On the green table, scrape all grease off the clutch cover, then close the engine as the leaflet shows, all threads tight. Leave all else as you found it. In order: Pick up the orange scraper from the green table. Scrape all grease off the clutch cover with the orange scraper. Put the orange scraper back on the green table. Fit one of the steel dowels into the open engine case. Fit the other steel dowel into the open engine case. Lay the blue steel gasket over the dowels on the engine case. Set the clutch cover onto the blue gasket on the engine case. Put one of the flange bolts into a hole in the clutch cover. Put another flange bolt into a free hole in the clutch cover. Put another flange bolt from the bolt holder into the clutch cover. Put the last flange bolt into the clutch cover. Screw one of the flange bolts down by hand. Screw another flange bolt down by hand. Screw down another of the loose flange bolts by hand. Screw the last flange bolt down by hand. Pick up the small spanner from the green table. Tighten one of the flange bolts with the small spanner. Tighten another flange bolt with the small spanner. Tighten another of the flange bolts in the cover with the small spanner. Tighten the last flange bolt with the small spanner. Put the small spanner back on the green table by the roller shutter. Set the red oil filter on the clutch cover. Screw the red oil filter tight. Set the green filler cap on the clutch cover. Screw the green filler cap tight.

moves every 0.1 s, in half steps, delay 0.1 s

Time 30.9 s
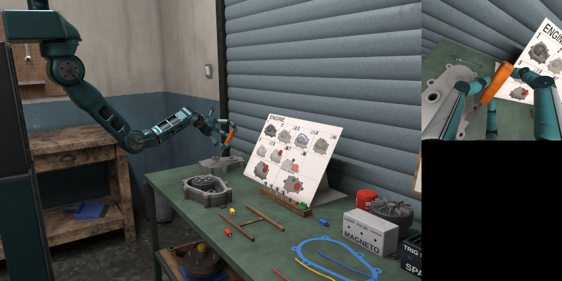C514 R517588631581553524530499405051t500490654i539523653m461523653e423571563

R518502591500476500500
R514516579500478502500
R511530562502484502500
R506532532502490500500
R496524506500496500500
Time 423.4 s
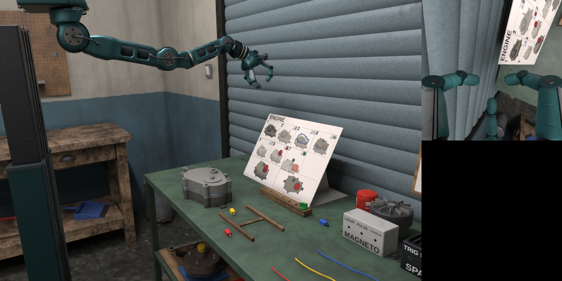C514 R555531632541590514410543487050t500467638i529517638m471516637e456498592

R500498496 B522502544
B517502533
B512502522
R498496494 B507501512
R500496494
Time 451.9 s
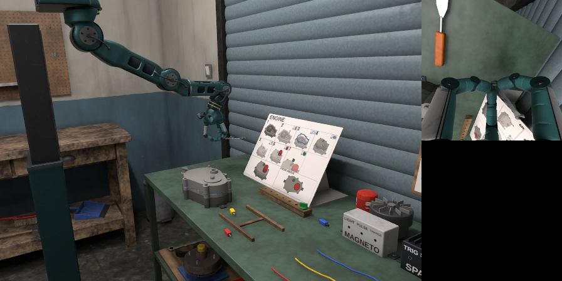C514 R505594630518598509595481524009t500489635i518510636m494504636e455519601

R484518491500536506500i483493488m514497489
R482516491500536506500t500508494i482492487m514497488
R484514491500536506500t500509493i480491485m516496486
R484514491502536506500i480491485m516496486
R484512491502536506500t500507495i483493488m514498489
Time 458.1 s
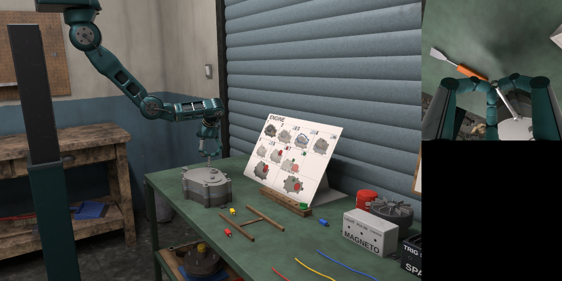C514 R493607612495600500547503412009t500489635i518510636m494503636e440543579

R536500494500532498500i478490483m519496483
R536500492500534500500i478491483m519496483
R530498493500528500500i478491483m519496483
R516500495500514498500i478490483m519496483
R504500498i478490483m519496484
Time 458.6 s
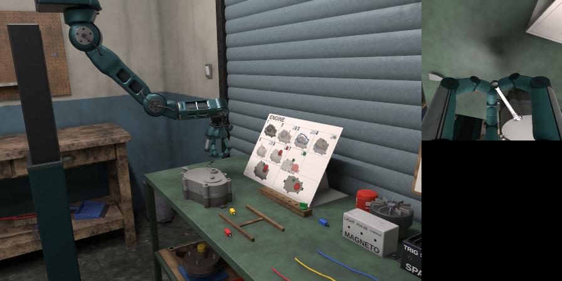C514 R502607610496600501518502402009t500489635i518510636m494503636e444540578

Ri478491483m519496483
Ri478491483m519496483
R506500498502504500500i478490483m519496484
R520500491502520500500i478490483m519496484
R533500486500532500500i478490483m519496484
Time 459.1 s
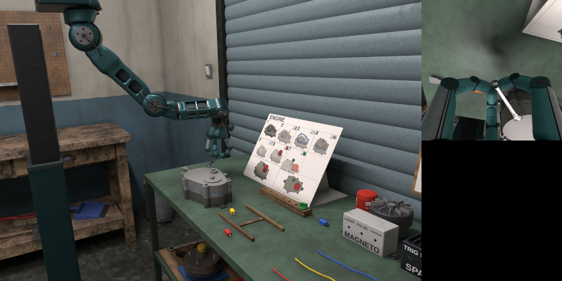C514 R503607610497600502516502401009t500489635i518510636m494503636e443541578

R535500482500536500500i478490483m519496484
R535498480500536500500i478491483m519496484
R533500476500536500500i478491483m519496484
R527500479500530500500i478490483m519496484
R513500487500516498500i478490483m519496484
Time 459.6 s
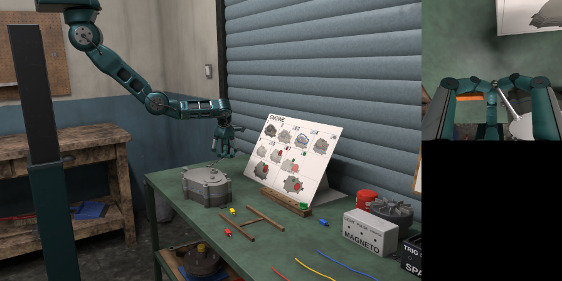C514 R512607606497600503483502401009t500489635i518510636m494503636e446539576

Ri478491483m519496484
Ri478491483m519496484
Ri478491483m519496484
R504500496500504500500i478490483m519496484
R515500485500518500500i478490483m519496484
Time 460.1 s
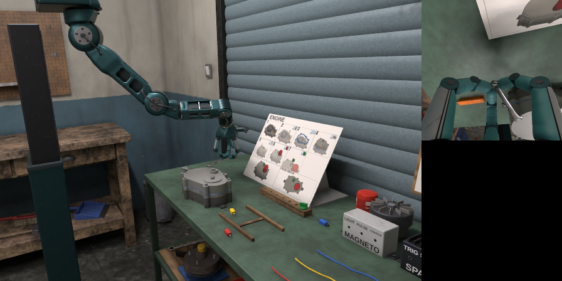C514 R513607604498600503476502403009t500489635i518510636m494503636e446539575

R525500475500532500500i478490483m519496484
R527500469500536500500i478490483m519496484
R522500467500536500500i478490483m519496484
R520500467500536500500i478491483m519496484
R517500471500530498500i478491483m519496484
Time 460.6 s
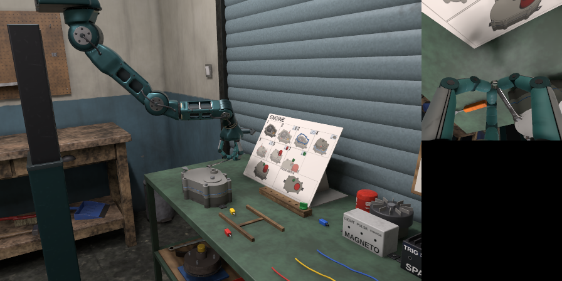C514 R519607597498600504448502415009t500489635i518510636m494503636e446539572

R507498484500516498500t500510493i478490483m519496484
Ri478490483m519496484
R500500500i478490483m519496484
Ri478490483m519496484
R502500494500504500500i478490483m519496484
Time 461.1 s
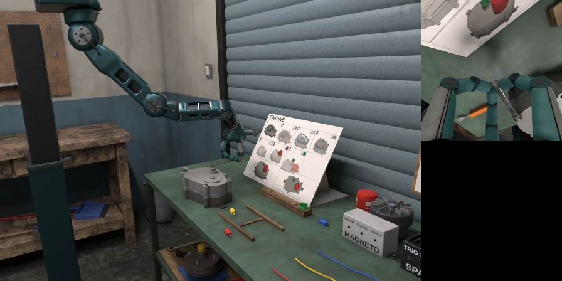C514 R521607594499600504438503421009t500489635i518510636m494503636e445540572

R507500480500518500500i478490482m519496484
R512500467500532500500i478490482m519496484
R510500461500536500500i478491483m519496485
R508498460500536500500i478490483m519496485
R506500460498536500500i478490482m519497484
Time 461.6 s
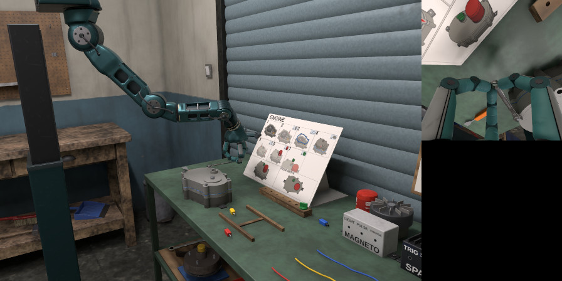C514 R523607588499600505424503435009t500489635i518510636m494503636e444541570

R502500466498530498500i478490482m519497484
R501500482500516498500i478490482m519497484
Ri478491483m519497485
Ri478491483m519497485
R500500500498498500500i478490482m519497484
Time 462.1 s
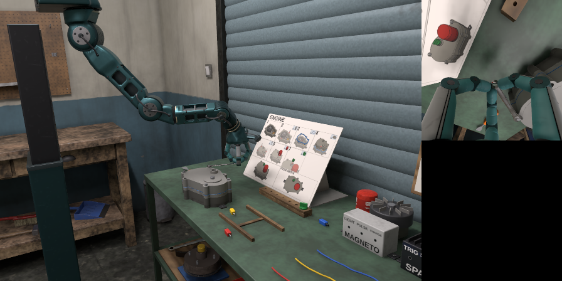C514 R524607582501600505412503453009t500489636i518510636m494503636e442543568

Ri477490482m519497484
Ri478490482m519497484
R500498496500502500500i478491483m519497485
R499498484500512500500i478491483m519497485
R499500476500520500500i478490482m519497484
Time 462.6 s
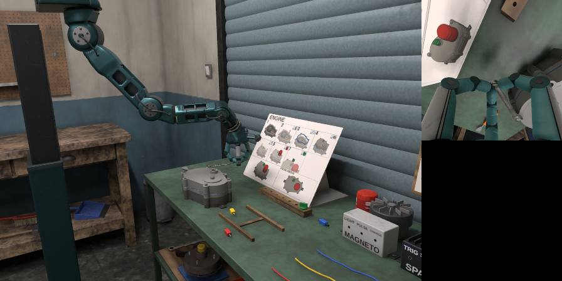C514 R524607582501600504411502454009t500489636i518510636m494503636e442543568

R497500472500524500500i477490482m519497484
R497500472500524500500i478490483m519497485
R495500472500524500500i478491483m519497485
R495500478500520500500i478491483m519497485
R497500488500510500500i478490483m519497485
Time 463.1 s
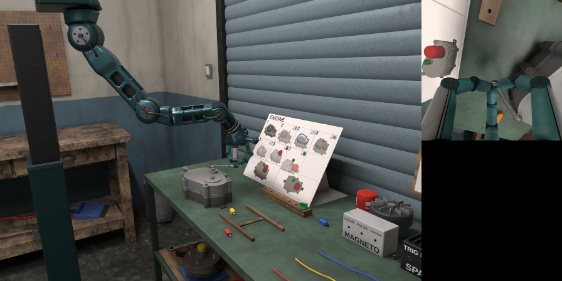C514 R523607575502600504403503474009t500489636i518510636m494503636e439545567

Ri477490482m519497485
Ri477490482m519497485
Ri478491483m519497485
R500498502i478491483m519497485
R502496508498496500500i478491483m519497485
R505494512i477490482m519497485
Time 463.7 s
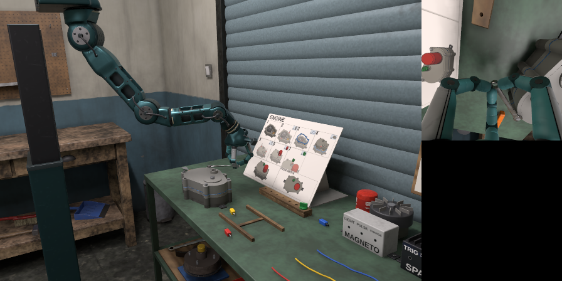C514 R523607573502600504402502479009t500489636i518510636m494503636e438546567

R510496510i477490482m519497485
R516498503i477490481m519497484
R522498501i478490482m519497484
R522496501i478491482m519497484
R520494501i478491482m519497484
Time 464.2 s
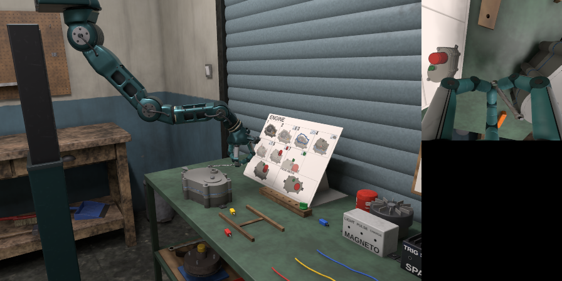C514 R526606575502600503403502477009t500489636i518510636m494504636e442543568

R512494509500492500500i477490482m519497484
R507496530500476500500i477490482m519497484
R502500550500462500500i478491482m519497484
R499500558500454500500i478491483m519497484
R495500556500454502500i478491482m519497484
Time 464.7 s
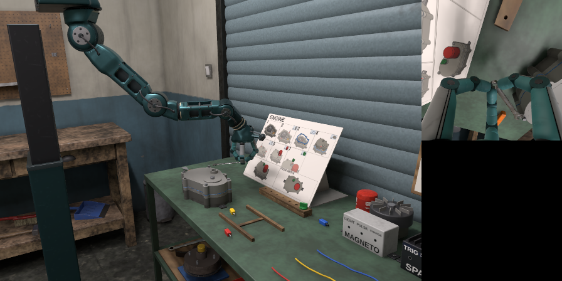C514 R529605581501600503407502462009t500489636i518510636m494504636e447539569

R491498557502454500500i477490482m519497484
R485500555502454500500i477490482m519497484
R478500551500454500500i478491482m519497484
R474498551500454500500i478491483m519497484
R470500550502456502500i478491482m519497484
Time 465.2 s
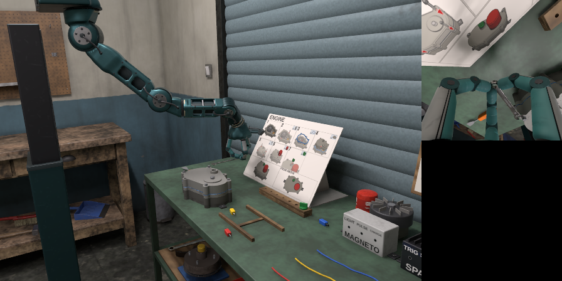C514 R526605596499600503432502426009t500489636i518510636m494504636e450536574

R468500546502456502500i477491482m519497484
R464500542500454502500i477491482m519497484
R468500536500462500500i478491482m519497484
R481500519500480500500i478491482m519497484
Rt501509493i477491482m519497484
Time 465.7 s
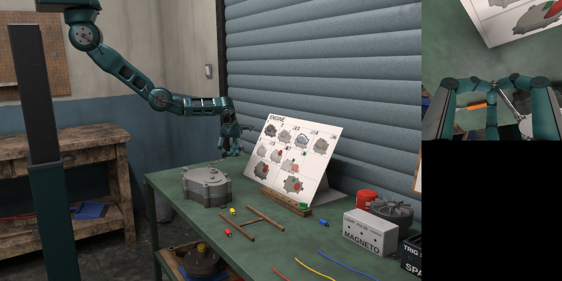C514 R518605608498600503467502406009t500489636i518510636m494504636e449536578

Ri477491482m519497484
Ri478491482m519497484
Ri478491482m519497484
Ri477491482m519497484
Ri477491482m519497484
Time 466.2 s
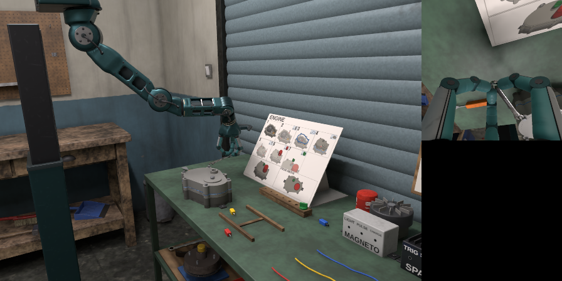C514 R517605608498600503469502405009t500489636i518510636m494504636e449536578

Ri478491482m520497484
Ri478491483m520497484
R502500504500498502500i478491482m520497484
R502500506i477491482m520497484
R502500506i477491482m520497484
Ri477491482m520497483
Ri478491482m520497483
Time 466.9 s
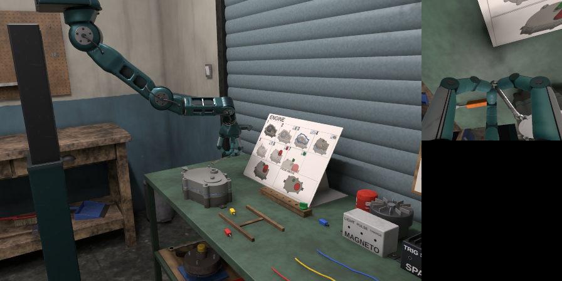C514 R517605609497600503470502405009t500489636i518510636m494504636e450534578

Ri478491483m520497484
Ri477491482m520497483
Ri477491482m520497483
Ri477491482m520497483
Ri478491483m520497484
R500500500500498500500i478491483m520497484
Rt501509493i477491482m520497483
Rt501509493i477491482m520497483
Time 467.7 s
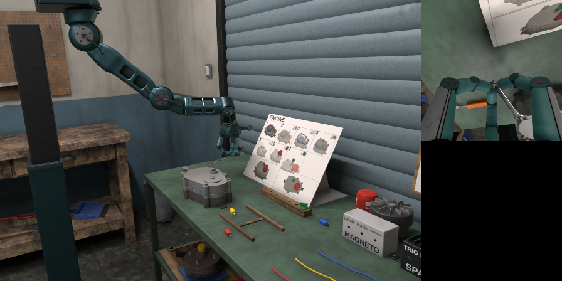C514 R517605609497600503471502404009t500489636i518510636m494504636e450534578

Rt501509493i477491482m520497483
Ri478491483m520497484
Ri478491483m520497484
R500500500t501509493i477491482m520497483
Rt501509493i477491482m520497483
Rt501509493i477491482m520497483
Ri478491483m520497484
Ri478491483m520497484
Rt501509493i477491482m520497483
R500500500498500500500t501509493i477491482m520497483
Rt501509493i477491482m520497483
Ri478491483m520497484
Ri478491483m520497484
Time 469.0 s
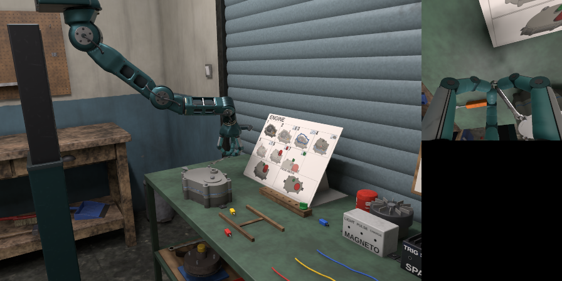C514 R517605609497600502471501404009t500489636i518510636m494504636e451534579

Rt501509493i477491482m520497483
Rt501509493i477491482m520497483
Rt501509493i477491482m520497483
Ri478491483m520497484
Ri478491483m520497484
Rt501509493i477491482m520497483
R498498500500502500500i477491482m520497483
Ri477491482m520497483
Ri477491483m520497484
Ri477492483m520497483
Ri477491482m520497483
Ri477491482m520497483
Ri477491482m520497483
Ri477492483m520497483
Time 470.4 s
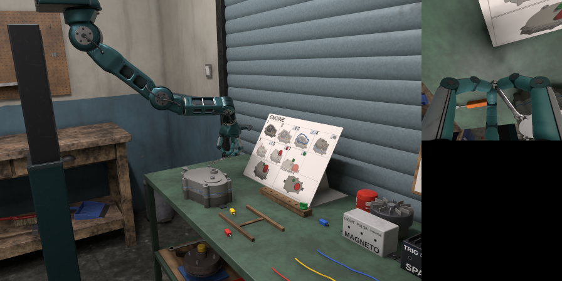C514 R517605609497600502470501405009t500489636i518510636m494504636e450535579

Ri477492483m520497483
Ri477491482m520497483
Ri477491482m520497483
Ri477492482m520497483
R498502496502500500500t501509494i477492483m520497483
R496502490t501509494i477492483m520497483
R493502488i477492482m520497483
R494502490t501509493i477491482m520497483
R494502490t501509493i477492482m520497483
R496502490i477492483m520497483
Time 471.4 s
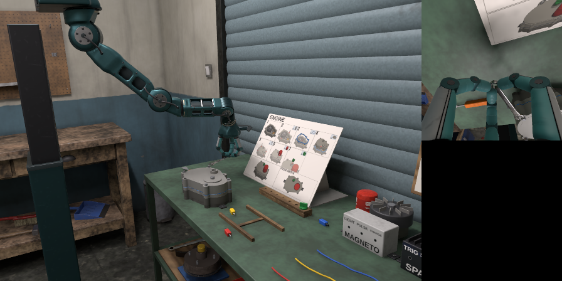C514 R516606607497600503470502405009t500489636i518510636m494504636e448536577

R496500490i477492483m520497483
R496500490t501509494i477492483m520497483
R494500490t501509494i477492483m520497483
R494500492i477492482m520497483
R494500492t501509493i477492482m520497483
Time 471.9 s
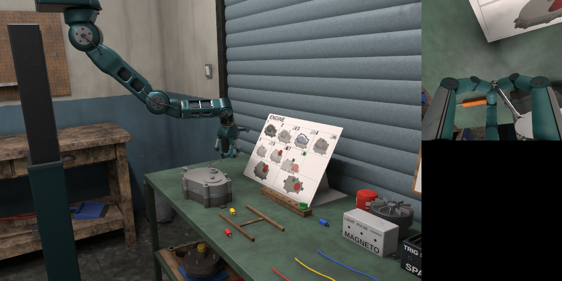C514 R515606605497600503470502405009t500489636i518510636m494504636e447538576

R494500492i477492483m520497483
R496500494i477492483m520497483
R498500496t501509494i477492483m520497483
Rt501509494i477492483m520497483
Ri477492483m520497483
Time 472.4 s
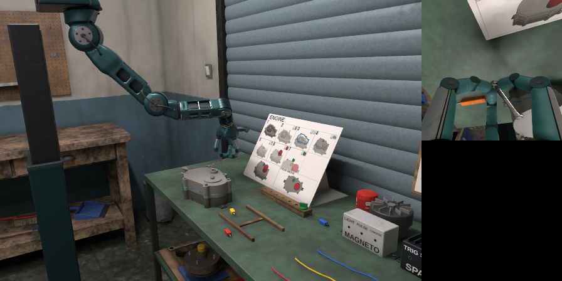C514 R514606604497600503470502405009t500489636i518510636m494504636e445540575

Ri477492483m520497483
Ri477492483m520497483
R498500496i477492483m520497483
R504502492i477492483m520497483
R509504488500504500500i477492483m520497483
R517504479500518500500t501509493i478492483m520497483
R521502471500528500500t501509493i478492483m519497483
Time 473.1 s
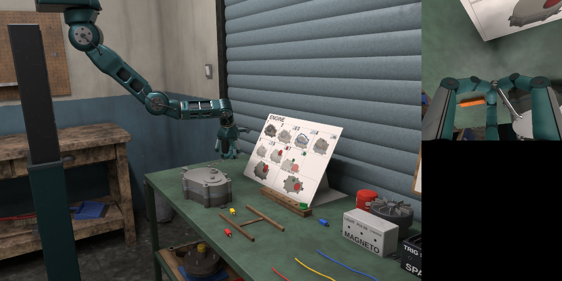C514 R515607602497600503467502406009t500489636i518510636m494503636e446539575

R522502467500532500500t501509493i478492483m519497483
R518502467500534500500i478492484m519497484
R516500467498534500500t501509494i478492484m519497484
R514500465498532500500t501509494i478492484m519497484
R512500463500532500500i477492484m519497484
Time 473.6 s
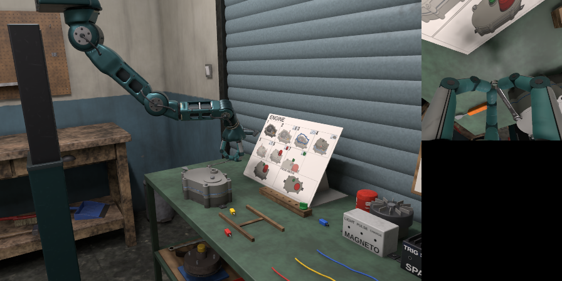C514 R521607593498600504437502422009t500489636i518510636m494503636e446539571

R509500470500528500500t501509493i477492483m519497484
R503500482500516500500t501509493i477492483m519497484
Rt501509493i477492483m519497484
Rt501509493i477492483m519497484
Rt501509493i478492483m519497484
R500500492498504500500t501509493i477492483m519497484
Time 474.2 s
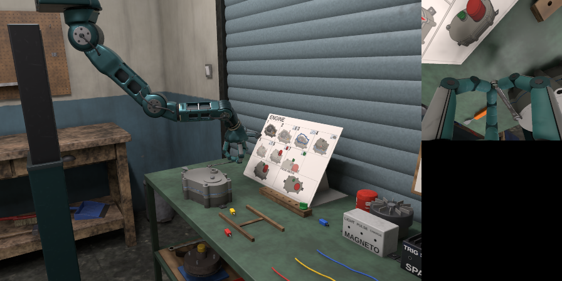C514 R522607590498600505427502432009t500489636i518510636m494503636e445540570

R503500478498518500500t501509493i477492483m519497484
R504500464500530500500t501509493i477492483m519497484
R502500460500536500500t501509493i477492483m519497484
R500500458500538500500t501509493i478492483m519497484
R496500458500536500500t501509493i477492483m519497484
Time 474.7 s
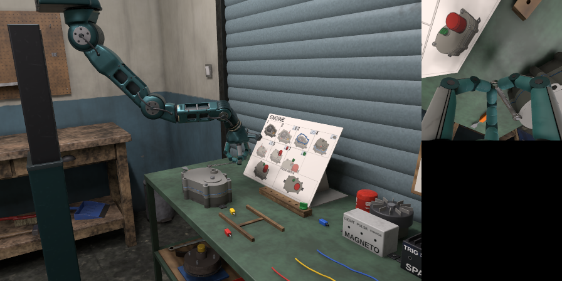C514 R523607584499600505415502447009t500489636i518510636m494503636e443542569

R494500466498530500500t501509493i477492483m519497484
R495502480498516500500t501509493i477492483m519497484
Rt501509493i477492483m519497484
R498500498t501509493i477492483m519497484
Rt501509493i478492483m519497484
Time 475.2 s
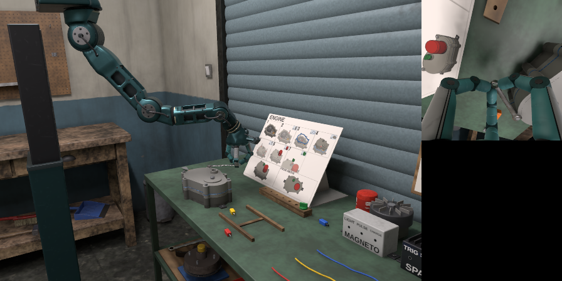C514 R523607577500600505406502467009t500489636i518510636m494503636e441544567

R496500494500504500500t501509493i477492483m519497484
R493500480500516500500t501509494i477492483m519497485
R493500474500522500500t501509494i477492483m519497485
R493500484t501509494i477492483m519497485
R496500494i477492483m519497485
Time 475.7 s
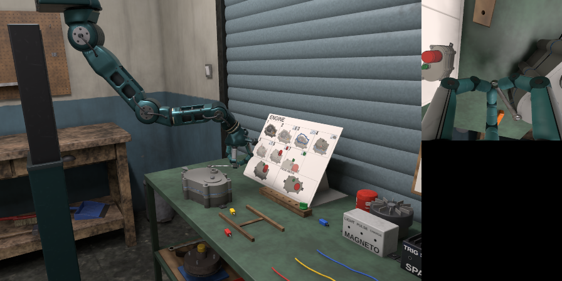C514 R523607573501600505402502478009t500489636i518510636m494503636e439545567

Rt501509493i477492483m519497485
Rt501509493i477492483m519497485
R498500502t501509493i477492483m519497485
R498496510498494500500t501509493i477492483m518497485
R501494514i477492483m518497485
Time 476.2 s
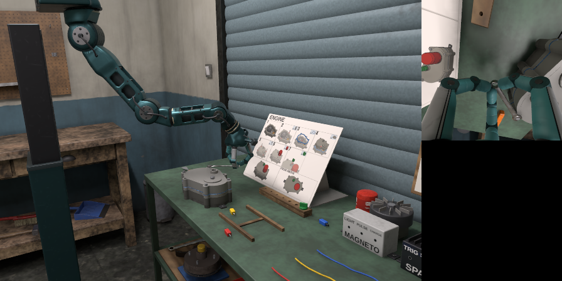C514 R523607573501600505402502478009t500489636i518510636m494503636e439545566

R506496510498494502500t501509493i477492482m518497485
R514498505t501509493i477492482m518497485
R520496501t501509493i477492482m519497485
R522496501t501508494i478493484m518497486
R518496499t501505496i482496488m513498490
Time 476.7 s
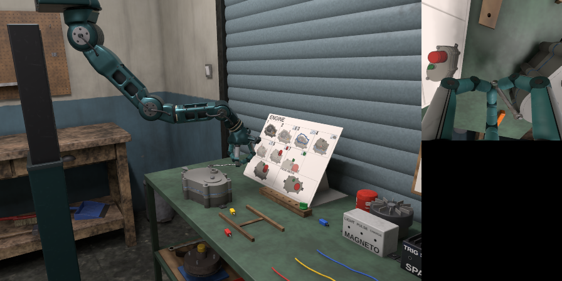C514 R526606575500600503403500475009t500489636i518510636m494503636e443543567

R514494509500494498500t501505496i481496487m513498490
R508496532500476498500t501505496i479494485m513498490
R505498552500460500500t501506496i479494485m513498490
R499500558500454500500t501506496i479494485m513498490
R495500556502454500500t501506496i479494485m514498489
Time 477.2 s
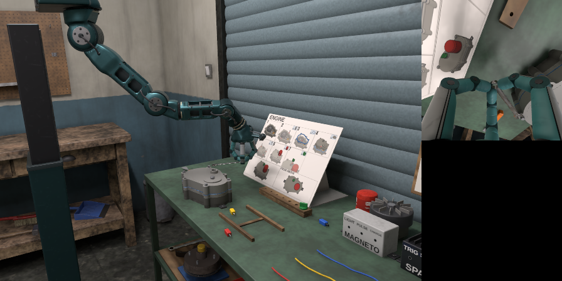C514 R528605584500600503412501452009t500489636i518510636m494503636e448538570

R489500555502454502500t501506496i479494485m514498489
R485498555500454500500t501506496i480495486m513498490
R481498553500454500500t501506496i479494485m514498489
R474500551502456502500t501506496i479494485m514498489
R470500550502456502500t501506496i479494485m514498489
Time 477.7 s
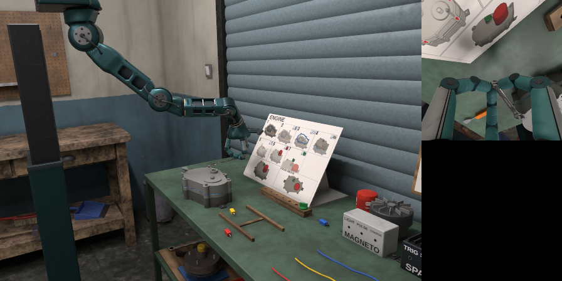C514 R525605597498600503437501422009t500489636i518510636m494503636e450535574

R466500546500454500500t501506496i479494485m514498489
R464500542500454500500t501506496i479494485m514498489
R466500536500462502500t501506496i479494485m514498489
R481498517500480502500t501506496i479494485m514498489
R494498504t501506496i479494485m514498489
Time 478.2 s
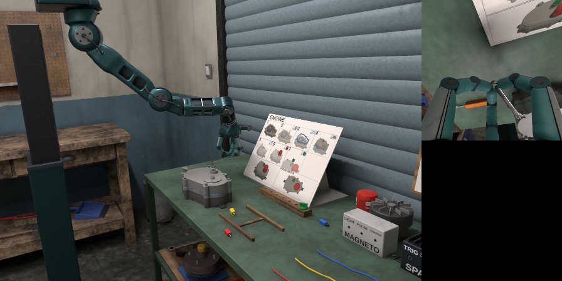C514 R516605608497600501471501404009t500489636i518510636m494503636e449536578

Rt501506496i479494485m514498489
Rt501506496i479494485m514498489
Rt501506496i479494485m514498489
R500500500t501506496i479494485m514498489
Rt501506496i479494485m514498489
Rt501506496i479494485m514498489
R500500498t501506496i479494485m514498489
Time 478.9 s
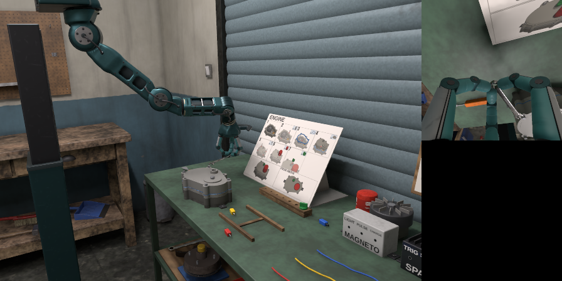C514 R516605608496600502471501404009t500489636i518510636m494503636e449535578

R502502494500502500500t501506496i479494485m514498489
R504504492500506500500t501506496i479494485m514498489
R504504490t501506496i479494485m514498489
R500502490t501506496i479494485m514498489
R496500490500502500500t501506496i479494485m514498489
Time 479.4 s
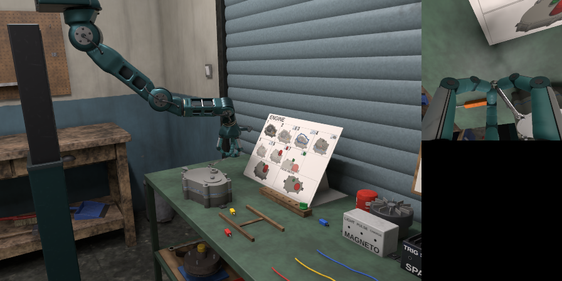C514 R517606606496600502469501405009t500489636i518510636m494503636e449536577

R494500490t501506496i479494485m514498489
R494500492t501506496i479494485m514498489
R496498492t501506496i479494485m514498489
R494500490t501506496i479494485m514498489
R494500490t501506496i479494485m514498489
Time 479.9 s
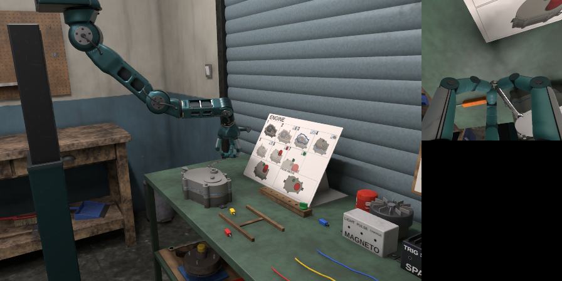C514 R515606604497600502468501405009t500489636i518510636m494503636e447538576

R494500490t501506496i479494485m514498489
Rt501506496i479494485m514498489
R498500496t501506496i479494485m514498489
Rt501507495i477493484m516497487
Rt501509494i476492482m517496485
Rt501510493i476492481m518495484
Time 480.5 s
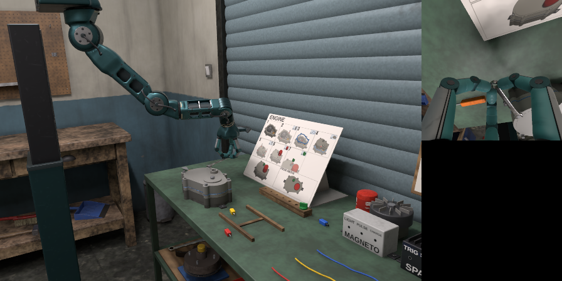C514 R515606603497600502468501405009t500489636i518510636m494503636e446539575

Rt501510493i477493483m518495484
Rt501509493i477493483m518495484
R502502494t501509493i477493483m518495484
R508502490500502500500t501509493i477493482m518495484
R515502481500514500500t501509493i477493483m518495484
R521502473500526500500t501509493i477493483m518495484
R522502467500532500500t501509493i477493483m518495484
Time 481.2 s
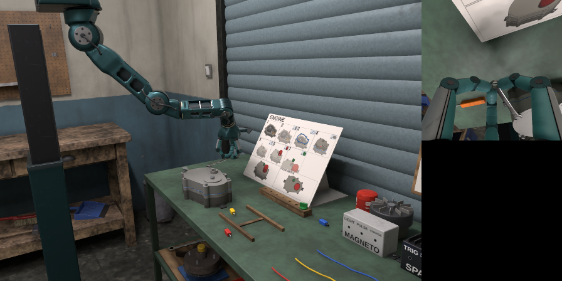C514 R516606601496600502463501407009t500489635i518510636m494503636e447538574

R520502467498534500500t501509493i477493483m518496484
R516500465498534500500t501509493i477493483m518496485
R514500465500532498500t501509493i477493483m518496485
R512500465500532498500t501509493i477493483m518496485
R510500467500530500500t501509493i477493483m518496485
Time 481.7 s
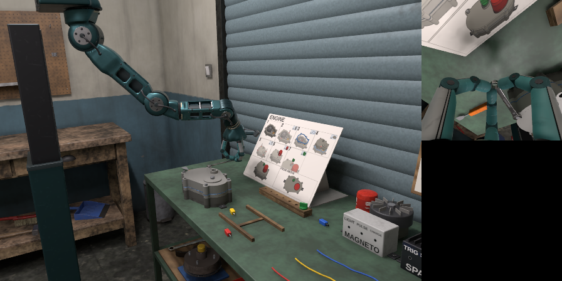C514 R521607593497600504436501423009t500489635i518510636m494503636e446539571

R505500478500518500500t501509493i477493483m518496485
Rt501509493i477493483m518496485
Rt501509493i477493483m518496485
Rt501509493i477493483m518496485
R500500496498500500500t501509493i477493483m518496485
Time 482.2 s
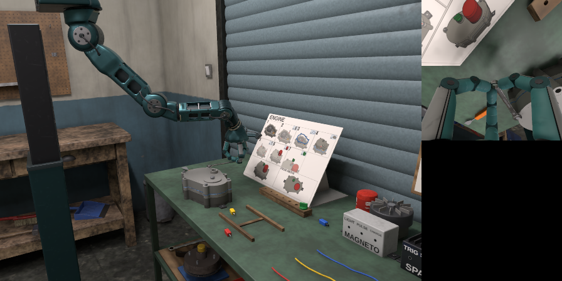C514 R523607589498600504425501434009t500489635i518510636m494503636e445540570

R501500486498510500500t501509493i477493483m518496485
R503498476500520500500t501509493i477493483m518496485
R503500470500526500500t501509493i477493483m518496485
R500500468500526500500t501509493i477493483m518496485
R498500468500526500500t501509493i477493483m518496485
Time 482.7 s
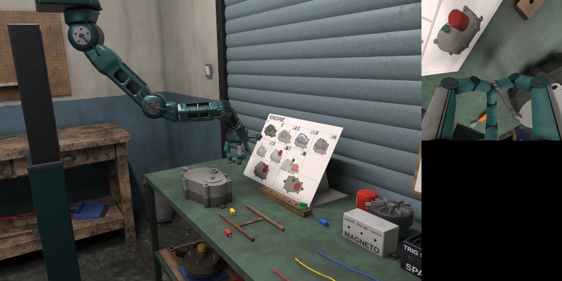C514 R523607585498600504417500445009t500489635i518510636m494503636e444541569

R498500468500526500500t501509493i477493483m518496485
R496500468498526500500t501509493i477493483m518496485
R495500472498524498500t501509493i477493483m518496485
R495500482t501509493i477493483m518496485
R498500492500502500500t501509493i477493483m518496485
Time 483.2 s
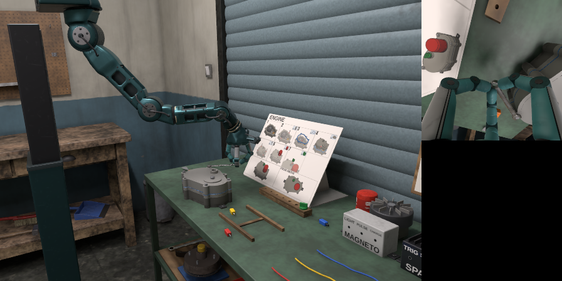C514 R523607577499600504405501467009t500489635i518510636m494503636e441544567

R498500498t501509494i477493483m518496486
Rt501509494i477493483m518496486
R498500498498500500500t501509494i477493483m518496486
R495500488500510500500t501509493i477493482m518496485
R493500480500516500500t501509493i477493482m518496485
